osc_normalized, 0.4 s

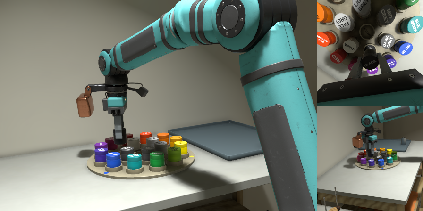R 788 140 88, 0 0 -100, -91 41 0, 40. Camera -281 459 362, 91 -39 -17, -40 -92 -5

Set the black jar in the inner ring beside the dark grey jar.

[-0.001, 0.002, -0.218, 0.000, 0.000, 0.000, 0.38]
